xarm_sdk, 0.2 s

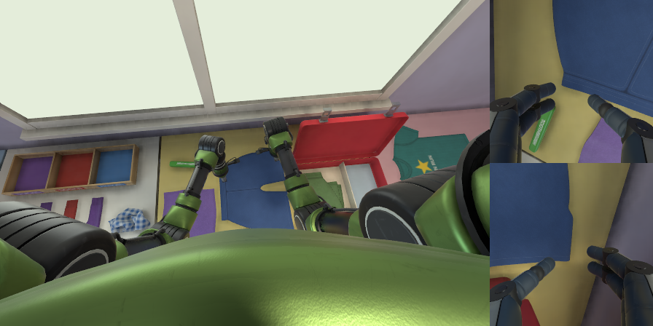R 490 -170 123, 42 0 -91, 88 26 41, 41, tips 0 -30 145, 12 28 147, -12 28 147. L 415 68 106, 28 0 -96, -95 -17 -28, 41, tips 0 30 145, 12 -28 147, -12 -28 147. Base. Head -6 69. Camera 88 -6 1001, 36 -4 -93, -10 -100 0
right.set_servo_cartesian([489.8, -169.8, 123.5, 155.8, 6.0, 103.5])
right.set_gripper_position(278)
right.move_thumb(0.0, -30.0, 145.4)
right.move_index(11.5, 28.3, 146.8)
right.move_middle(-11.5, 28.3, 146.8)
left.set_servo_cartesian([414.6, 68.2, 106.0, -163.7, -2.5, -80.7])
left.set_gripper_position(279)
left.move_thumb(0.0, 30.1, 145.2)
left.move_index(11.5, -28.4, 146.7)
left.move_middle(-11.5, -28.4, 146.7)
base.move(0.0, 0.0, 0.0)
head.move(-5.6, 68.8)

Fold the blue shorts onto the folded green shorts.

right.set_servo_cartesian([492.2, -174.4, 112.0, 158.7, 5.6, 103.8])
right.set_gripper_position(281)
right.move_thumb(0.0, -30.2, 145.5)
right.move_index(11.5, 28.7, 146.9)
right.move_middle(-11.5, 28.7, 146.9)
left.set_servo_cartesian([417.2, 67.8, 97.8, -165.5, -2.3, -81.1])
left.set_gripper_position(282)
left.move_thumb(0.0, 30.4, 145.3)
left.move_index(11.5, -28.7, 146.8)
left.move_middle(-11.5, -28.7, 146.8)
base.move(0.1, 0.0, 0.0)
head.move(-5.5, 68.8)
